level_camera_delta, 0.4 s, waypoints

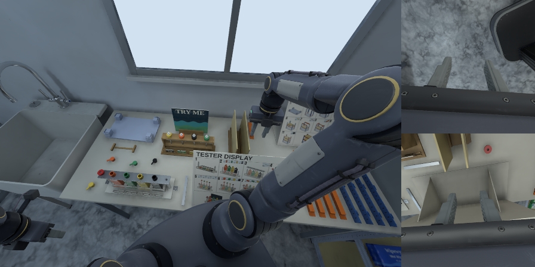R 240 507 394, -3 99 -11, 99 1 -17, 37. L -501 616 52, 0 100 0, 100 0 -9, 52. Base. Head -25 52. Camera 799, 0 79 61, 100 0 0

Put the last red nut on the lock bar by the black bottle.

R580550510499534499500 L500500500 B500500500 E501500
